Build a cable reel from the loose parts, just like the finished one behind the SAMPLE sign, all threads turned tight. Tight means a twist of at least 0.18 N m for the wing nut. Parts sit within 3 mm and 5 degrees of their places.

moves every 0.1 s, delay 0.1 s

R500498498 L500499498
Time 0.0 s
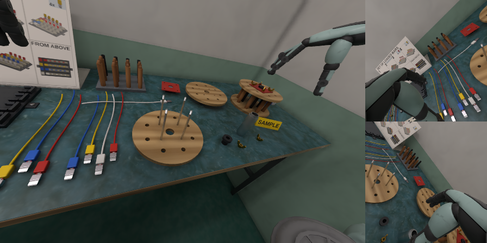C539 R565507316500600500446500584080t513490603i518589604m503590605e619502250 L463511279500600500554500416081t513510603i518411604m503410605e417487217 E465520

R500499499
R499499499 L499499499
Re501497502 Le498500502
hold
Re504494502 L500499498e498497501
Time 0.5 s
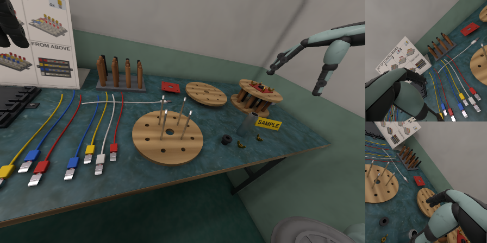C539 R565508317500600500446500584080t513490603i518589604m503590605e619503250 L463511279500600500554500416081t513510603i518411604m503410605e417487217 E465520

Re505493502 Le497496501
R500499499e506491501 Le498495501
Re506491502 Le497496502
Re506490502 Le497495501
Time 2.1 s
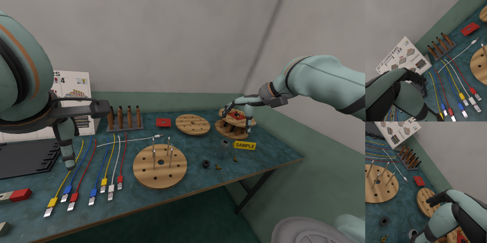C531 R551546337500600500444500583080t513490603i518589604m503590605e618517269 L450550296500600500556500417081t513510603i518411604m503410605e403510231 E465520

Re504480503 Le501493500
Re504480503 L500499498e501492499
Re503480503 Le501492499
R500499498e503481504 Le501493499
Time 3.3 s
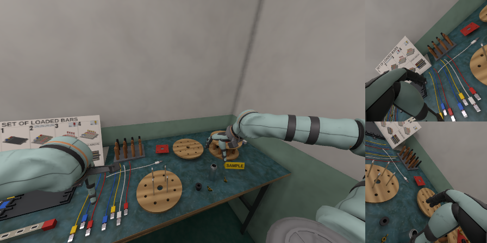C525 R539580352500600500443500582080t513490603i518589604m503590605e611524289 L439583310500600500557500418081t513510603i518411604m503410605e395532242 E465520

Re500484507 L500498498e502494499
R500498498e500484507 Le502494499
Re499484508 Le502494499
Re499484508 Le502494499
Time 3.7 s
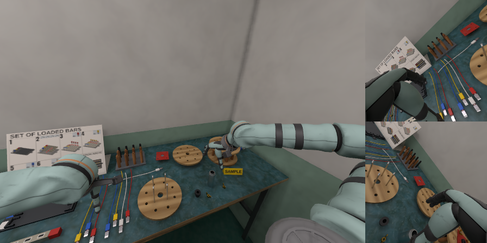C523 R537590356500600500443500582080t513490603i518589604m503590605e609527295 L436593314500600499557500418081t513510603i518411604m503410605e394539245 E465520

Re499485508 Le503493499
Re498485509 Le503493499
Re498485508 L499498499e503494499
Re498488507 Le502495500
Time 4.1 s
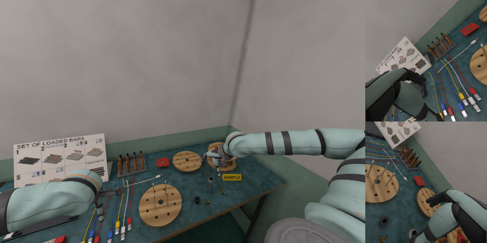C522 R534600359500600500442500582080t513490603i518589604m503590605e606530302 L434603317500600500557500418081t513510603i518411604m503410605e393546247 E465520

Re498491506 Le502496500
Re499492505 Le502496500
R499497498e499493505 Le502496500
Re499493504 L500498498e502496500
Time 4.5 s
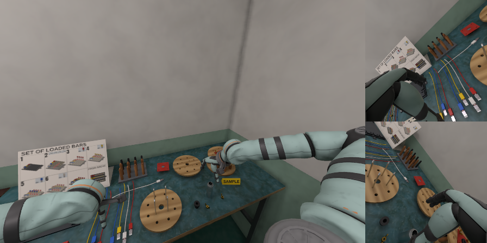C521 R533607360500600500443500582080t513490603i518589604m503590605e604532306 L433610318500600500557500418081t513510603i518411604m503410605e392550249 E465520

R500497498
Re499496503 Le501498500
hold
Re499496503 Le501497500
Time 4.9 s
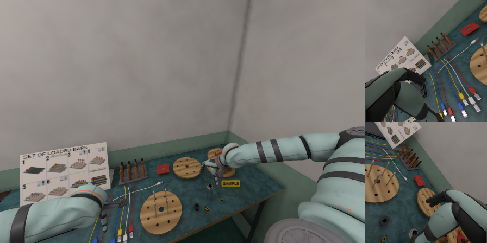C521 R533610361500600500442500582080t513490603i518589604m503590605e603533308 L433613319500600500557500418081t513510603i518411604m503410605e392552249 E465520

L500498498
hold
hold
hold
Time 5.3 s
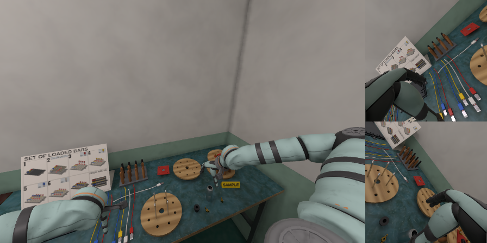C521 R533612361500600500443500582080t513490603i518589604m503590605e603534309 L432615319500600500557500418081t513510603i518411604m503410605e392554250 E465520

hold
E505504
E526520
E558544
E589568
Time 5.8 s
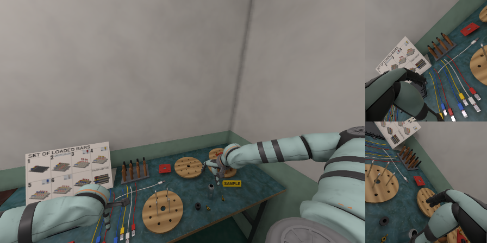C522 R537611361500600500445500584080t513490603i518589604m503590605e605534306 L435615321500600500555500416081t513510603i518411604m503410605e393553253 E467521

E608582
L499498499 E610583
E592570
E560545
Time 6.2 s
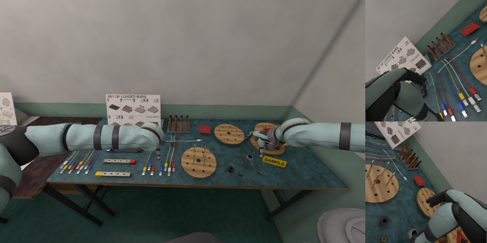C541 R588604338500600500484500599080t513490603i518589604m503590605e629526260 L480607343500600500516500401081t513510603i518411604m503410605e413546298 E491540

hold
hold
hold
hold
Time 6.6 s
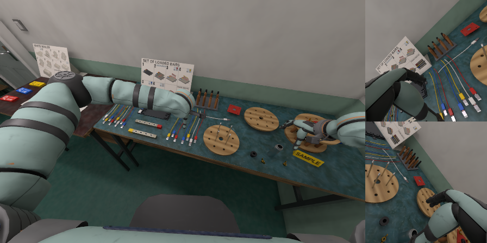C549 R609601320500600500504500600080t513490603i518589604m503590605e633523235 L504604348500600500496500400081t513510603i518411604m503410605e429543317 E503548

hold
hold
R492500495496498500500t500502501i500498501m500498500 L491498496498502499500t500498501i500502501m500502500
R484502490491496500500t500507501i500493501m500492500 L480499494496506498500t500493501i500507501m500508500
R471505482483493500500t500511501i500489501m500488500 L464500490492511497500t500489501i500511501m500512500
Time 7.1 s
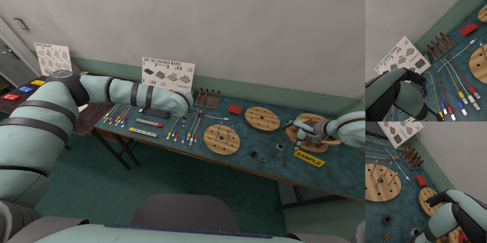C550 R607602318500600495503505600080t513491604i518588605m503589605e632523235 L501604347501600498493498400081t513509604i518412605m503411605e427543317 E503549

R459509474476489500500t500512500i500488500m500488500 L450501486488514496500t500488500i500512500m500512500
R451511469471487499500t500512500i500489500m500488500 L441501484485516496500t500488500i500511500m500512500
R449514467469486497500t500505500i500497500m500498500 L437501483483518497500t500495500i500503500m500502500
R451519468470486495500t501520499i500488500m500492499 L438501482483518498500t501480499i500512500m500508499
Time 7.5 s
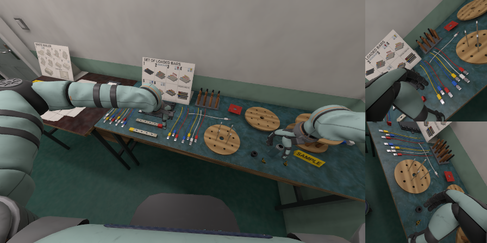C550 R590606306505591460487540591057t513504604i518574605m503574605e633527245 L480605340503598479471481406057t513496604i518426605m504426605e405543308 E503549

R455525470472488495500t500503500i500497500m500497500 L439501482483517500500t500497500i500503500m500503500
R469534479481492496500t501515499i500491500m500494500 L439501483483517501500t500485499i500509500m500506500
R485540489490495498500t499494500i500503500m500500501 L440501483483517502500t499506500i500497500m500500501
R494535494 L440502481483516504500
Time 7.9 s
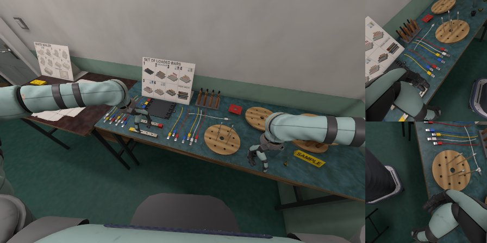C550 R575619294519572433479569569040t513515604i518567606m503570605e629538268 L453606332495590456448460424040t513485604i518433606m504430605e387541292 E503549

R499523497500500500500m500501500 L443503481485515505500m500499500
R500511498t500496500 L454508485488512505500
L468514489491509504500
L483516494
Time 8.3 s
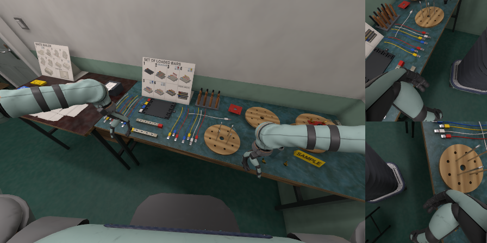C550 R574628293520571432478571567049t512509604i518571606m503570605e627545273 L431609325480579442438444445049t512491604i518429606m504430605e380540285 E503549

L495516498498502501500
L500509500
hold
hold
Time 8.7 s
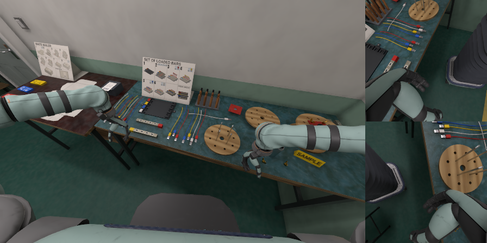C550 R574628293520571432478571567049t513509604i518571606m503570605e627545273 L428615324477577440437441449049t512492604i518429606m504430605e381543285 E503549

hold
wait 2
R500498499 L500498498
hold
R500498499
